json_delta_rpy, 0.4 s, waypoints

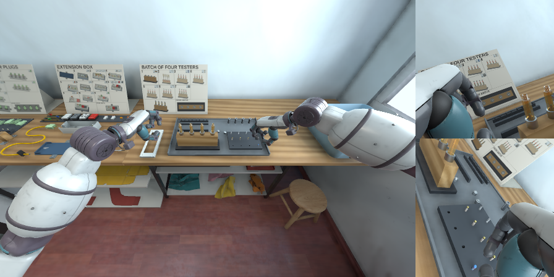R 711 -261 51, 1 0 -100, 77 64 1, 4, tips 24 40 133, 27 76 136, 9 54 93. L 703 218 134, 45 -40 -80, -85 7 -51, 10, tips 24 -36 133, 26 -80 135, 9 -54 92. Base. Head 0 45. Camera 231 0 545, 71 0 -71, 0 -100 0

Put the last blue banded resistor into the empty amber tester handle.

{"right": {"position": {"x": -3.7, "y": 4.4, "z": -22.9}, "thumb": {"thumb_x": 0.1, "thumb_y": 0.1, "thumb_z": 0.0}, "index": {"index_x": 0.0, "index_y": 0.1, "index_z": 0.1}, "middle": {"middle_x": 0.0, "middle_y": 0.0, "middle_z": 0.1}}, "left": {"position": {"x": 0.3, "y": -0.1, "z": -0.2}, "thumb": {"thumb_x": 0.1, "thumb_y": 0.4, "thumb_z": 0.0}, "middle": {"middle_x": -0.7, "middle_y": 0.2, "middle_z": -0.4}}, "base": {"forward": 0.1, "left": 0.0, "turn_left": 0.0}}
